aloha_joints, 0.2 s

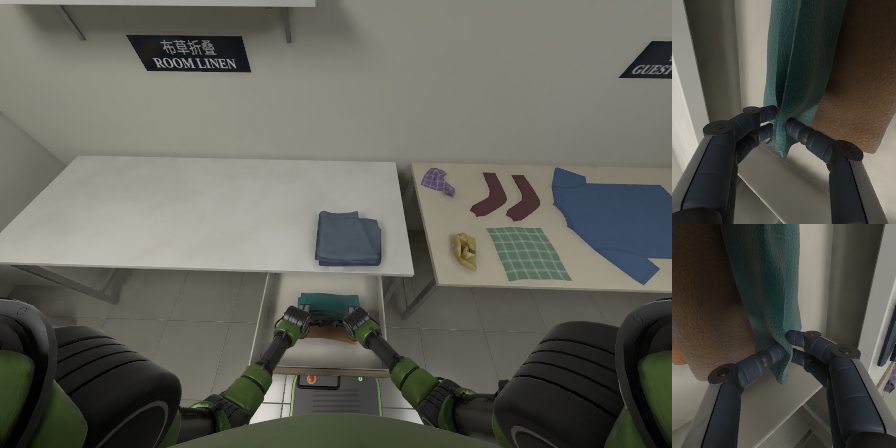R joints -36 -10 72 1 -64 38, 367 -74 758, 61 -3 -79, 79 -3 61, 0, tips 0 -5 141, 12 10 145, -12 10 145. L joints -23 -14 75 1 -64 20, 373 129 759, 61 -2 -79, -79 2 -61, 6, tips 0 8 141, 12 -14 146, -12 -15 146. Torso joints 807. Base. Head 0 55. Camera 104 0 1802, 57 0 -82, 0 -100 0
[-0.396, -0.239, 1.310, 0.021, -1.110, 0.356, 0.05, 0.000, 0.008, 0.141, 0.012, -0.014, 0.146, -0.012, -0.015, 0.146, -0.633, -0.178, 1.255, 0.023, -1.109, 0.661, 0.00, 0.000, -0.005, 0.141, 0.012, 0.010, 0.145, -0.012, 0.010, 0.145, 0.807, 0.000, 0.000, 0.000, 0.001, 0.958]

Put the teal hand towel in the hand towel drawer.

[-0.445, -0.260, 1.245, 0.027, -1.031, 0.399, 0.00, 0.000, -0.012, 0.129, 0.012, 0.007, 0.136, -0.012, 0.007, 0.136, -0.708, -0.188, 1.182, 0.033, -1.030, 0.724, 0.00, 0.000, 0.014, 0.130, 0.012, -0.009, 0.135, -0.012, -0.009, 0.135, 0.807, 0.000, 0.000, 0.000, -0.002, 0.958]
